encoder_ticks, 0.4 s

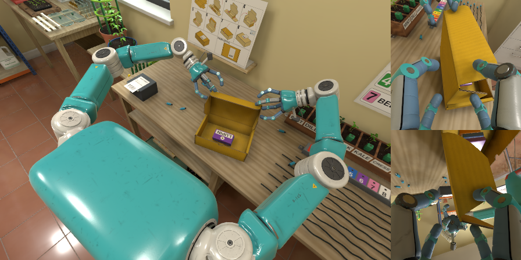R joints 88 42 -57 44 137 -95 -116, 575 -139 205, -28 79 -55, -69 23 69, 69, tips 0 -41 123, 41 0 123, 0 41 123, -40 0 123. L joints 87 54 -64 84 -43 58 -89, 529 59 214, -5 -84 -54, -59 -41 70, 68, tips 0 41 123, 40 0 123, 0 -40 123, -41 0 123. Torso joints 313. Base. Camera -19 -229 733, 51 34 -79, 59 -81 3
3049,2520,1397,2554,3612,963,728,69,0,-41,123,41,0,123,0,41,123,-40,0,123,3040,2662,1316,3008,1560,2709,1037,68,0,41,123,40,0,123,0,-40,123,-41,0,123,313,0,0,2048

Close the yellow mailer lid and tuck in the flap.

3050,2534,1375,2625,3626,956,677,68,0,-41,123,41,0,123,0,41,123,-40,0,123,3053,2644,1295,3028,1561,2710,977,68,0,40,123,40,0,123,0,-41,123,-41,0,123,310,0,0,2048
